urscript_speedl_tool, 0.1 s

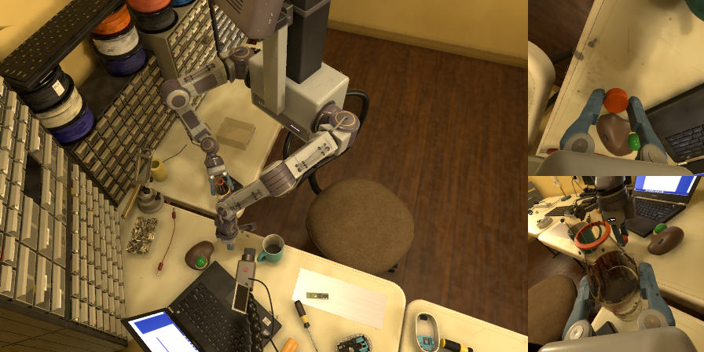R -187 1149 660, 28 37 -88, -95 0 -30, 57. L -152 1222 479, -1 100 0, -7 0 -100, 29. Base. Camera 1282, -2 85 53, 100 2 0

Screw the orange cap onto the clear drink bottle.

speedl(in_tool([0.011, -0.014, 0.036, 0.07, 0.01, -0.07]), a=5) # right
rq_move(84) # right
speedl(in_tool([-0.002, -0.022, -0.245, -0.01, -0.01, -0.12]), a=5) # left
rq_move(251) # left
set_base([0.000, 0.000, 0.00])
